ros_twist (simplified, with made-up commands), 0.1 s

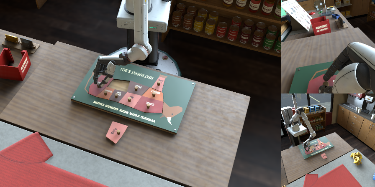R 619 -122 52, 59 -35 -73, -56 -83 -5, 6, tips 22 45 177, 23 81 178, 9 64 89, -14 61 79, -31 59 72. Base. Camera 1810 266 1487, -62 -9 -78, -15 99 1

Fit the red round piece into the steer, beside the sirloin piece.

twist: {linear: {x: 0.093, y: 0.052, z: 0.074}, angular: {x: -0.07, y: 0.06, z: 0.53}}
gripper: {position: 0.013}
thumb: {thumb_x: -0.010, thumb_y: -0.041, thumb_z: 0.000}
index: {index_x: -0.009, index_y: 0.048, index_z: -0.001}
middle: {middle_x: 0.001, middle_y: -0.010, middle_z: 0.021}
ring: {ring_x: 0.005, ring_y: -0.008, ring_z: 0.020}
little: {little_x: -0.006, little_y: -0.009, little_z: 0.019}
cmd_vel: {linear: {x: 0.000, y: 0.000}, angular: {z: 0.00}}
